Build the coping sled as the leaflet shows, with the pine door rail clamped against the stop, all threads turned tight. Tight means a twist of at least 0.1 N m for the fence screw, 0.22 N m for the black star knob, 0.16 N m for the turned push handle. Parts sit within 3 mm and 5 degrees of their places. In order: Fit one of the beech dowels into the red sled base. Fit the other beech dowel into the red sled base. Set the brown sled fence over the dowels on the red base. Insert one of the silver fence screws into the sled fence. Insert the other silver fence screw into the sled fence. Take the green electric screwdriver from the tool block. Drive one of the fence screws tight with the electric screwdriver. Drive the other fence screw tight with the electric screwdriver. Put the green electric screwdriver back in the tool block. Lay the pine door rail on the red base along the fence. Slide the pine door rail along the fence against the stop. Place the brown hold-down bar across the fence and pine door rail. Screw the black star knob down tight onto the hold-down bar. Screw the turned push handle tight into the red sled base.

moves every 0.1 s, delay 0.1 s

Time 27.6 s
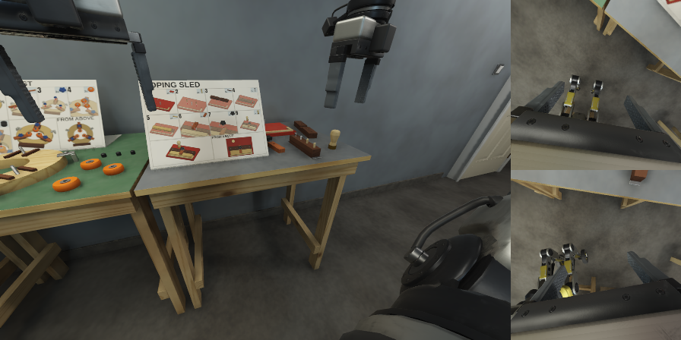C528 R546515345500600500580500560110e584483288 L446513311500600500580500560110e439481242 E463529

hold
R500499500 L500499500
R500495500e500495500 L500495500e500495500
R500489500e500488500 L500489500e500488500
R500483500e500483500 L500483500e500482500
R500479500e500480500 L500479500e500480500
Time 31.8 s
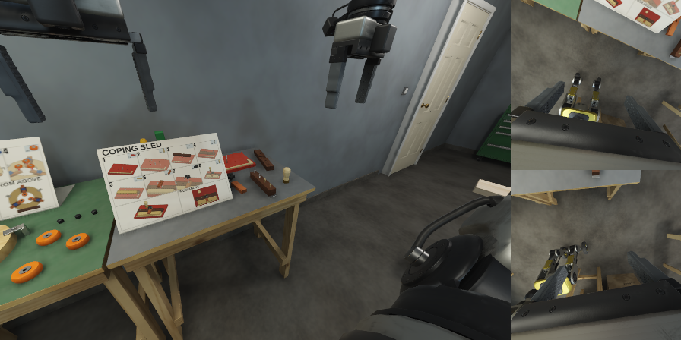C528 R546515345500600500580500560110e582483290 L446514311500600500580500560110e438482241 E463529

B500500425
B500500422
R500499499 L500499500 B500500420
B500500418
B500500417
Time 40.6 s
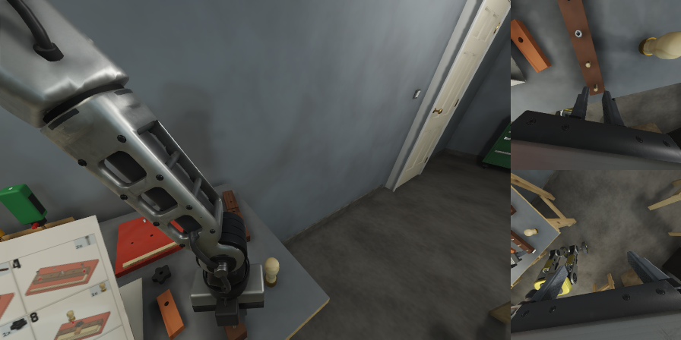C528 R603515297500600500600500504110e603483229 L487605288500600500600500505025e452487281 E497529

hold
hold
L500507500e502506504
L500514499e504512509
L500518499e504514511
L500516499500500500500e504513511
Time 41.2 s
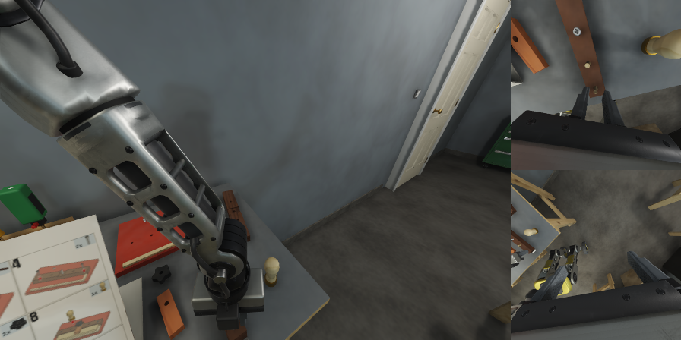C528 R603515297500600500600500504110e603483229 L487609288500600500600500504025e453489282 E497529

L500510499e503508507
L500503500
hold
L500500501500500500475
hold
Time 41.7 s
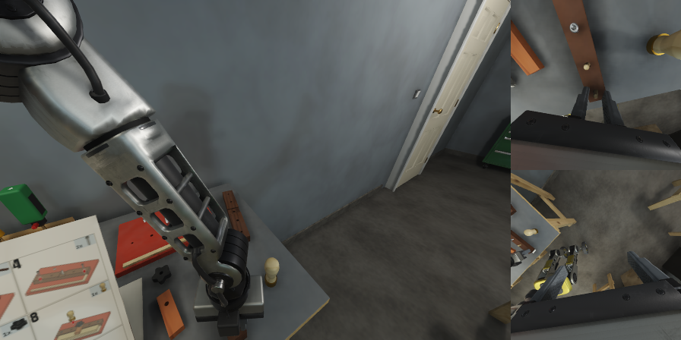C528 R603515297500600500600500504110e603483229 L487613288500600500600500504025e454493286 E497529

L500500500
hold
hold
hold
L500489500
L498479502
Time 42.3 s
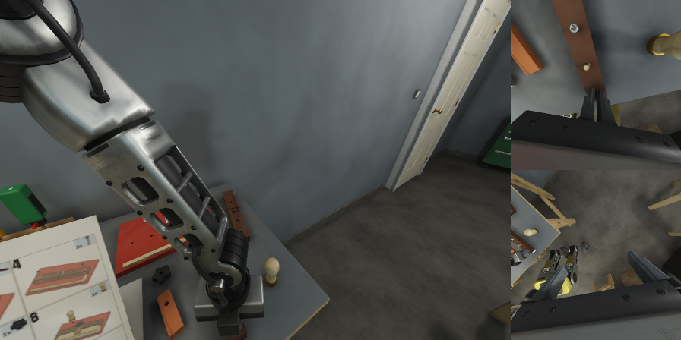C528 R603515297500600500600500504110e603483229 L487612288500600500600500504007e454493286 E497529

L487475510500499500500
L476478519500498500500
L467487526500497500500e446506501
L462496530500496500500e439520505
L459500532500496500500e438528504
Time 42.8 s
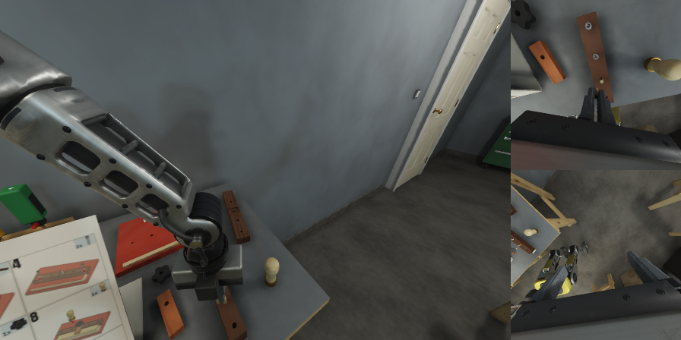C528 R603515297500600500600500504110e603483229 L476602297501600500600499508007e434490284 E497529

L459500533500496501500e442531500
L460500532500496501500e447534496
L460500532500496501500e453535493
L460500533500496500500e459535491
L460501533501496500500e466534490
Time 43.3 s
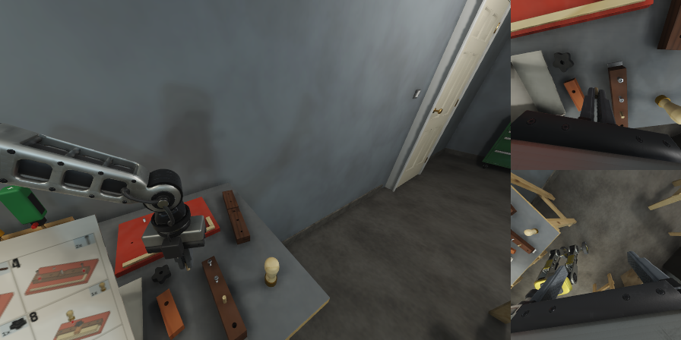C528 R603515297500600500600500504110e603483229 L455601314500600499599500515007e403508284 E497529

L460501532501496501500e473531490
L459500532500496501500e483522493
L460500532500496500500
L460500532501496500500
L460500532501496500500
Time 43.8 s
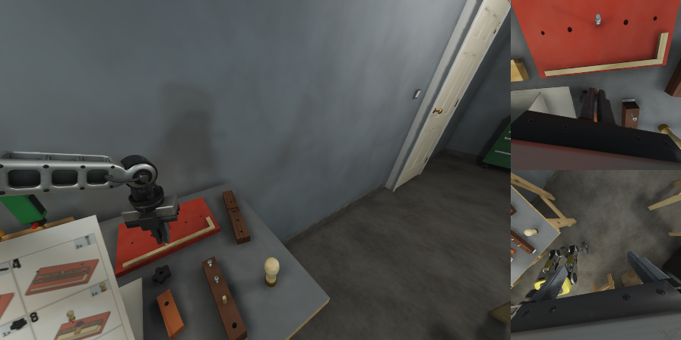C528 R603515297500600500600500504110e603483229 L433602332500600500597500522007e391522279 E497529

L461501533500496500500
L463507531500496501500
L466514528501496501500
L478522518
L490524508
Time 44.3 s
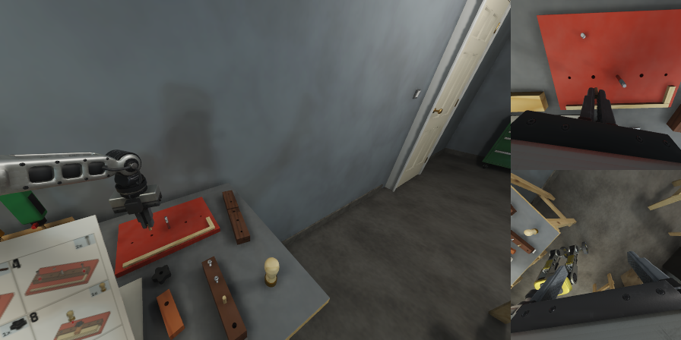C528 R603515297500600500600500504110e603483229 L413606348500600500595500530007e392528282 E497529

L498516503
L500506501
hold
hold
hold
L500501500
